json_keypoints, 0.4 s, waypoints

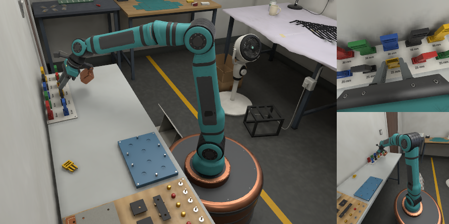R 485 -654 916, 51 -32 -80, -41 -91 10, 33. Base. Camera 1007 482 1632, -61 -51 -60, -66 75 4
{"arm": {"points": [424.2, -615.3, 1011.6, 496.3, -629.9, 913.2, 474.5, -677.8, 918.5]}, "base": [0.0, 0.0, 0.000]}

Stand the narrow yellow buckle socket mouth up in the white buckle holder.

{"arm": {"points": [409.6, -618.4, 991.6, 491.0, -635.0, 902.4, 472.8, -674.2, 903.6]}}
